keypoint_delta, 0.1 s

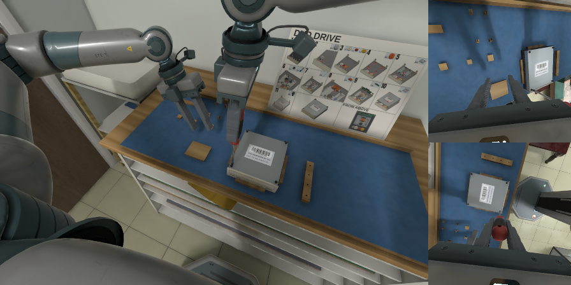R 47 311 297, 0 100 -1, -33 -1 -94, 32. L -42 432 431, 37 92 -16, 84 -40 -38, 50. Camera 510, 0 77 64, 100 0 0

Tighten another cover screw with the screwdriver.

R501504500517500474478500530 L500500500
